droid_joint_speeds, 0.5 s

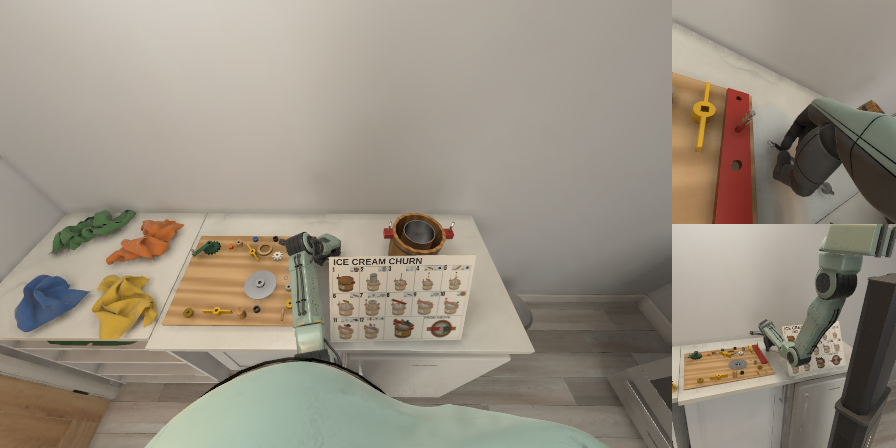R joints 16 17 83 -29 -75 44, 625 -242 27, -5 -5 -100, 51 -86 2, 0, tips 22 43 129, 25 65 131, 8 52 81, -13 50 72. Torso joints 804. Base. Head -25 49. Camera 101 -34 872, 60 -28 -75, -43 -90 0

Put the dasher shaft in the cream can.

[-0.07, -0.19, 0.29, 0.28, 0.12, -0.46, 1.00, 0.002, 0.002, -0.002, 0.002, -0.002, -0.002, 0.000, 0.002, -0.007, 0.000, 0.003, -0.007, 0.000, 0.000, 0.000, 0.000, 0.00, 0.00]
